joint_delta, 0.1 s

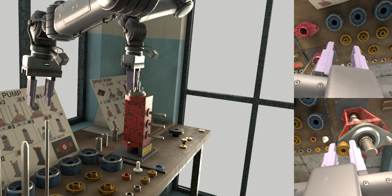R joints 55 31 -102 115 -73 -40 148, 253 -117 288, 0 0 -100, 38 -92 0, 26. L joints -43 6 -2 127 9 -81 -7, 200 275 276, 6 7 -100, -7 -99 -7, 36. Torso joints 737. Base. Camera -564 612 452, 70 -69 -18, -69 -72 7

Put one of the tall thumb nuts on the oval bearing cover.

R489502512498493495632490 L500500500499500501500500 T501 B500500500
